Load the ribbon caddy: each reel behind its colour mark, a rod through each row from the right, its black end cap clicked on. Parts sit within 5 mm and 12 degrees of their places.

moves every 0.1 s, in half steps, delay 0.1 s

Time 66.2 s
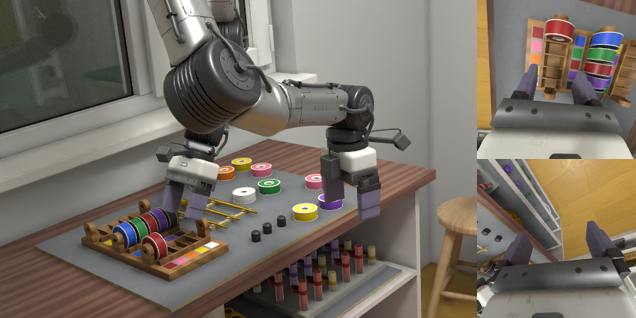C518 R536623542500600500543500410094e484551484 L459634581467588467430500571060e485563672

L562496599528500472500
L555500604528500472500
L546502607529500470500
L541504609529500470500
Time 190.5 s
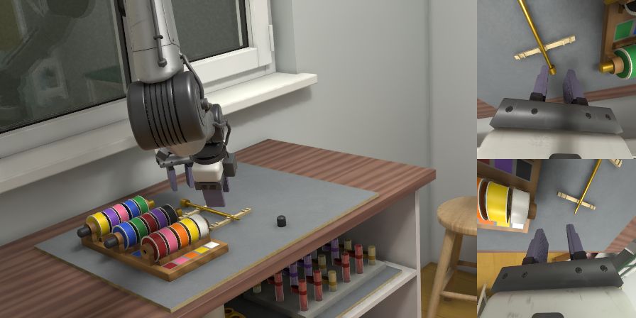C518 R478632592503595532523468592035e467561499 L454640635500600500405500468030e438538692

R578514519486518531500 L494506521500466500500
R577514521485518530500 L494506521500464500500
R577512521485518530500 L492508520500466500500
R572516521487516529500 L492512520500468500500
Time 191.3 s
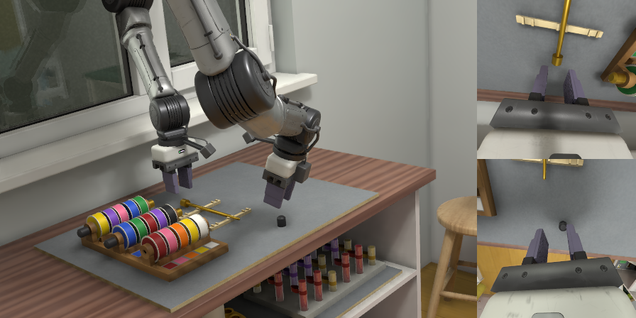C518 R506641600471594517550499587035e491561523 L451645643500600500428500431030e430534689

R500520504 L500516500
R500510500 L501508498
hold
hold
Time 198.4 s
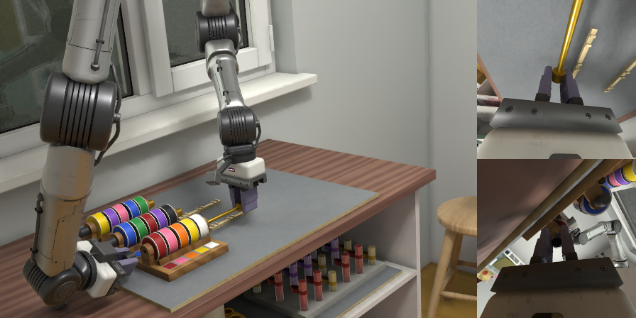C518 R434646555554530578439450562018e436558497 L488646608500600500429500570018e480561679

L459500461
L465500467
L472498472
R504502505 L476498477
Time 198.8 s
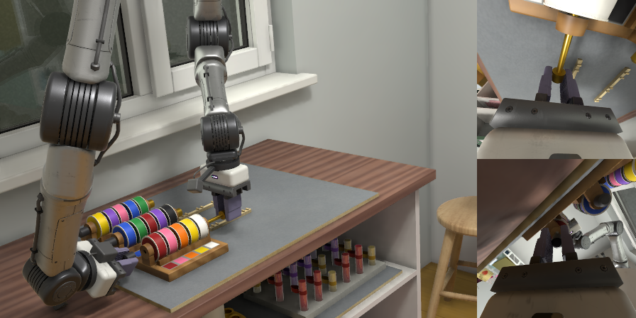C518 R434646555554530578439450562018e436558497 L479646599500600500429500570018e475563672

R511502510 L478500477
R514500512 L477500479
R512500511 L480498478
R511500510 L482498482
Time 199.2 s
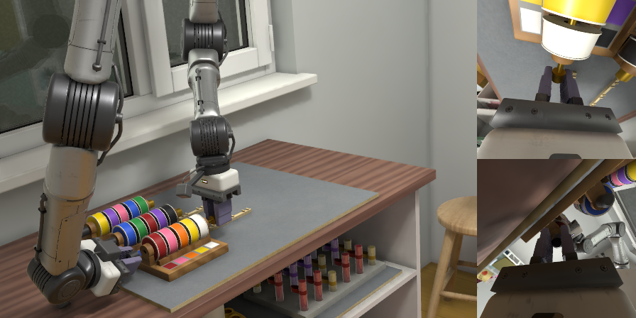C518 R435646557554530578439450561018e437558497 L475646595500600500429500571018e472563667

R511500510 L487500486
R511500510 L490500493
R509500509 L493498492
hold
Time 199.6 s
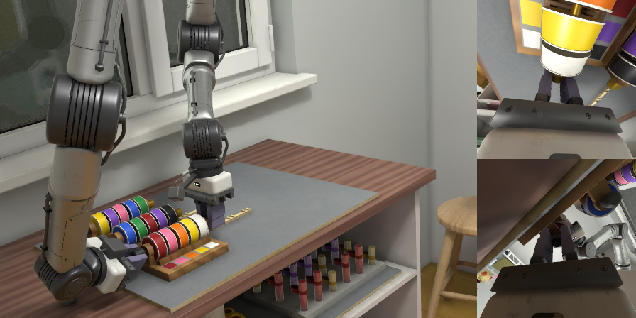C518 R438646559555530578439450562018e438559497 L471646591500600500429500571018e470564665

hold
R503500504 L496500498
R501500503 L498500499
hold
R499500502502500501510 L500500500500500500510
R500500500502500501507 L500500500500500500507
R500500500500500500500
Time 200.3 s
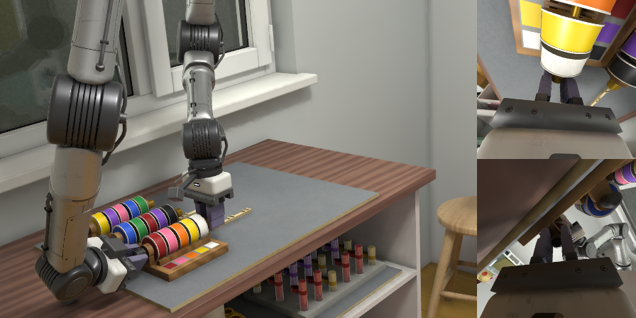C518 R438646559554530578439450561018e438559497 L471646591500600500429500571018e470564665

hold
hold
hold
R498500499 L502500501
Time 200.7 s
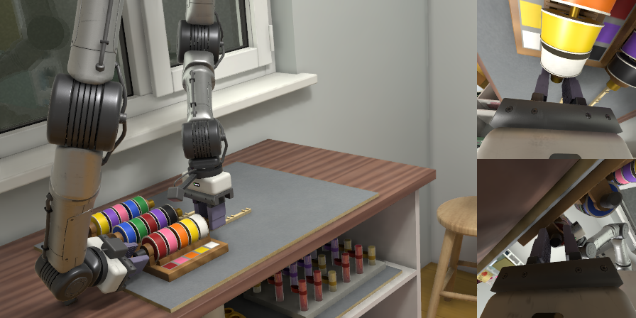C518 R438646559554530578439450561025e438559497 L471646591500600500429500571025e470564665

R493500496496498503500 L508500506
R488502492492494507500 L513500514
R485504486490492511500 L515500514
R483506485490490511500 L514500512
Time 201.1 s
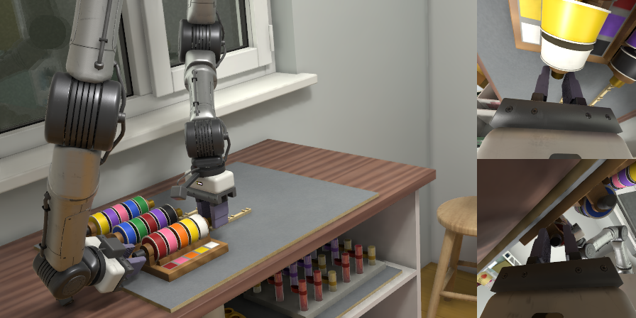C518 R436646558551535579439450562025e438558495 L473646593500600500429500571025e471564666

R480504486490490511500 L511500510
R483504489490492511500 L507500508
R487504491492494507500 L504500505
R492502494495496504500
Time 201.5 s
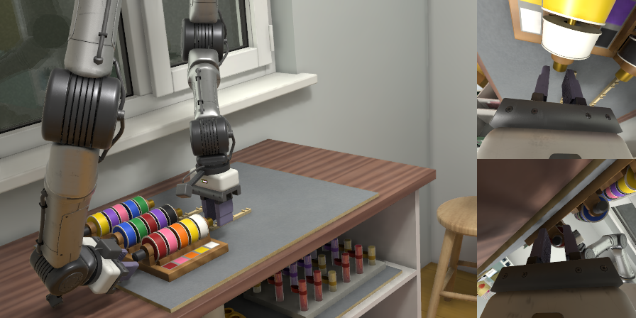C518 R432647555543544579439450562025e439556490 L475646595500600500429500571025e473563668

R497500496498498504500
hold
hold
R499500502500500500481 L500500500500500500481
hold
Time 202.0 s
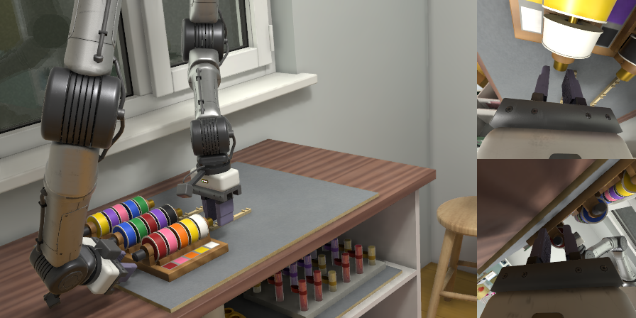C518 R432647554541546579439450561025e439555488 L475646595500600500429500571025e473563668

hold
hold
hold
hold
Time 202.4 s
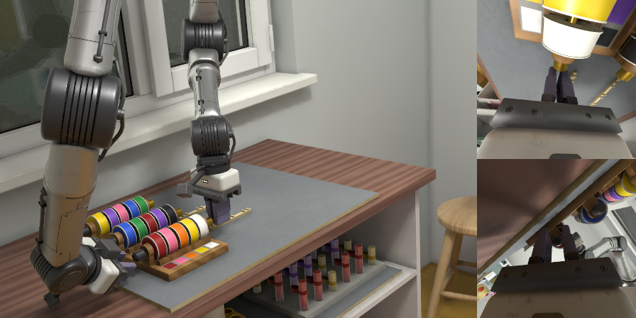C518 R432647554541546578439450562017e439555488 L475646595500600500429500571002e473563668

hold
hold
hold
R503500504 L496500498
R504500505 L494500495
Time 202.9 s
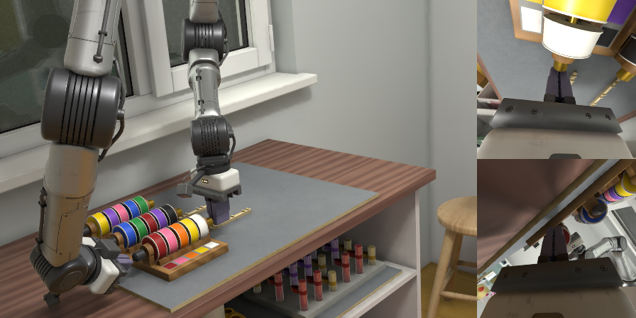C518 R432647555541546579439450562001e439555488 L475646595500600500429500571002e473563668

R506500505 L494500495
R504500505 L496500495
R506500505 L496500495
R508500506 L492500494
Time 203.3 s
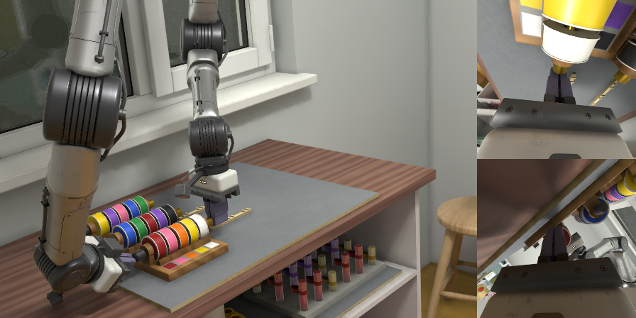C518 R433647556541546579439450561001e439555489 L475646594500600500429500571002e472563667

R511500510 L488500489
R515500514 L485500486
R519500516 L481500484
R524500519 L480502481
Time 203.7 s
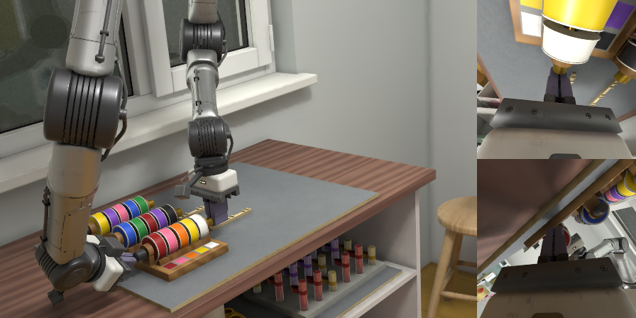C518 R433647556541547578439450562001e440555488 L475646594501600501429500570002e472564667

R525500522 L477502479
R526500524
L475502478
hold
L475502478495500504500
hold
L477502479
R520500519 L481502484
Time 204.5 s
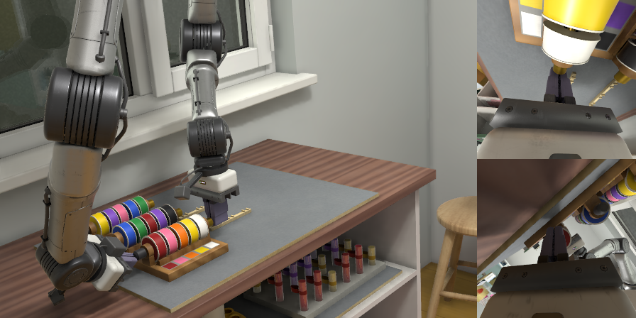C518 R433648556540547578439450562001e440555488 L475646594502600502429500570002e472564666

R512500511 L488500489
R504500505 L492500494
R496500498 L498500499
R493500496 L501500503
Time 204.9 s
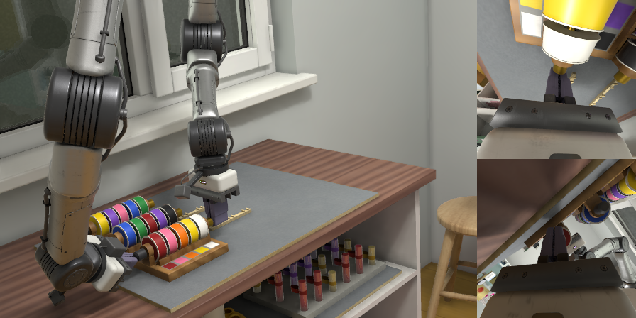C518 R433647556541546578439450562001e440555488 L475646594501600501429500570002e472564667

R490500493500500500530 L503500504499500502528
hold
hold
hold
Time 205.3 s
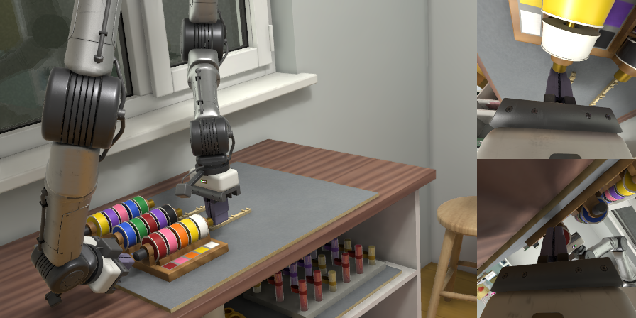C518 R432647555542546579439450562006e439555488 L475646595500600500429500570002e473563668

hold
hold
hold
hold
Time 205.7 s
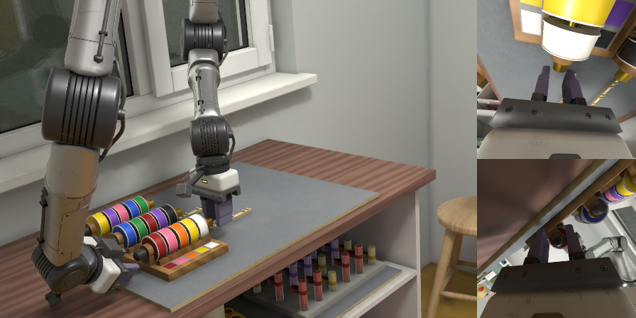C518 R432647555542546579439450562031e439555488 L475646595500600500429500570029e473563668

hold
R506500505 L496502495
R513498514 L491502491
R519498516 L488500489
R517498515 L488500489
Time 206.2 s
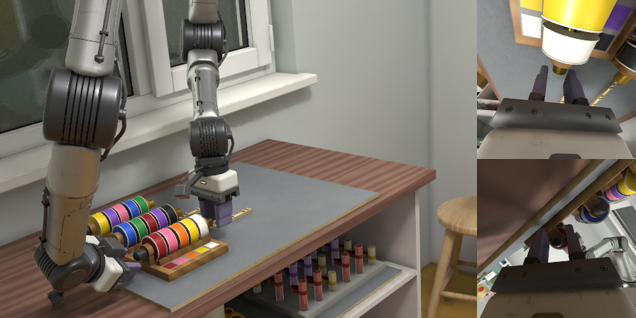C518 R434647556542546578439450562031e440555488 L474647594500600500429500571030e472564667

R512500511 L491500491
R508500506 L495500493
R505500503
L498500499
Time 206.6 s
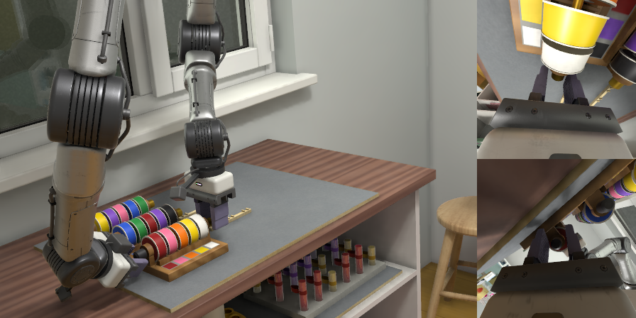C518 R436647559542546579439450562031e441555489 L472647592500600500429500570030e471564665

hold
R500500500500500500478 L500500500500502500479
hold
hold
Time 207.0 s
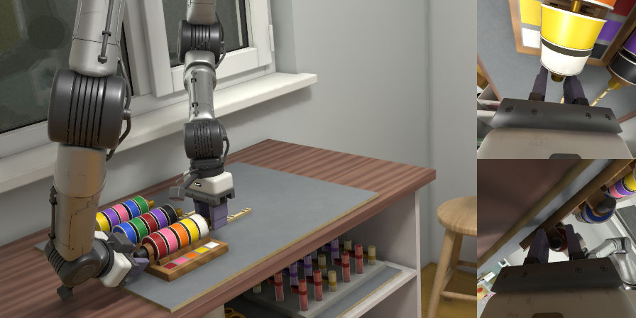C518 R436647559542546579439450562031e441555489 L472647592500600500430500571028e471564665

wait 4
R498500499 L501500503
R496500498
R495500497 L503500504
R493500496 L504500505
hold
hold
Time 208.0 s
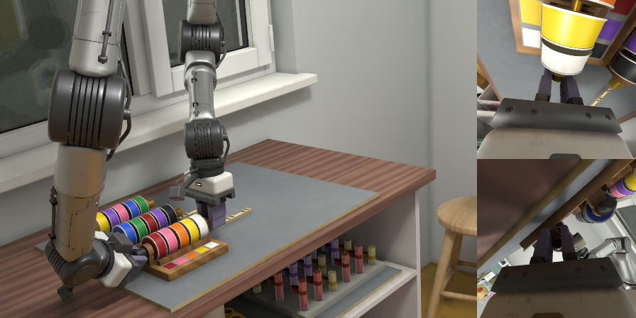C518 R437647559542546579439450562018e441555489 L472647592500600500430500571018e471564665

R500500500 L500500500
hold
hold
hold
R500500500500500500513 L500500500500500500512
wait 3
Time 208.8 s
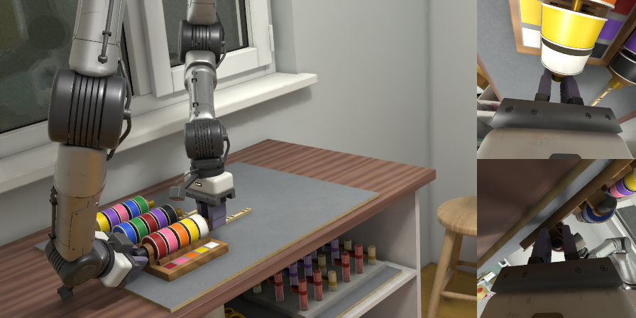C518 R437647559542546579439450562027e441555489 L472647592499600500430500571023e471564665

hold
hold
R497500496 L499496502
R487498486 L504486505
R477496479 L505474507
